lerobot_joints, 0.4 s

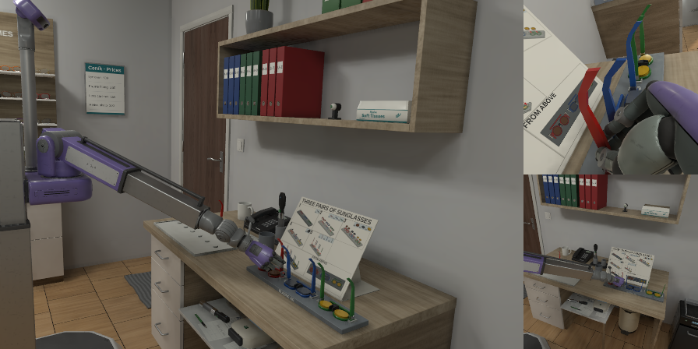R joints 53 70 312 34 -12 28, 661 -714 79, 79 -2 -61, -4 -100 -2, 1, tips 15 39 122, 23 55 121, 6 55 122, -8 29 64, -16 30 56. Torso joints 706. Base. Camera -193 -1818 618, 56 82 -15, 83 -56 4
{"j1.pos": 53.3, "j2.pos": 70.5, "j3.pos": 311.7, "j4.pos": 34.4, "j5.pos": -12.5, "j6.pos": 28.4, "grip.pos": 1, "thumb_x.pos": 14.5, "thumb_y.pos": 39.0, "thumb_z.pos": 121.7, "index_x.pos": 23.2, "index_y.pos": 54.9, "index_z.pos": 121.2, "middle_x.pos": 6.1, "middle_y.pos": 55.5, "middle_z.pos": 122.4, "ring_x.pos": -7.6, "ring_y.pos": 28.6, "ring_z.pos": 64.4, "little_x.pos": -16.5, "little_y.pos": 30.5, "little_z.pos": 56.1, "t1.pos": 705.6, "forward.pos": 0.0, "left.pos": 0.0, "turn_left.pos": 0.0}

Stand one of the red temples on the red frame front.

{"j1.pos": 53.0, "j2.pos": 69.8, "j3.pos": 316.7, "j4.pos": 35.4, "j5.pos": -11.7, "j6.pos": 27.5, "grip.pos": 0, "thumb_x.pos": 15.0, "thumb_y.pos": 48.5, "thumb_z.pos": 118.4, "index_x.pos": 22.4, "index_y.pos": 50.7, "index_z.pos": 120.4, "middle_x.pos": 5.3, "middle_y.pos": 50.1, "middle_z.pos": 119.6, "ring_x.pos": -7.9, "ring_y.pos": 28.8, "ring_z.pos": 63.9, "little_x.pos": -16.2, "little_y.pos": 30.7, "little_z.pos": 57.3, "t1.pos": 705.6, "forward.pos": 0.0, "left.pos": -0.1, "turn_left.pos": 0.0}
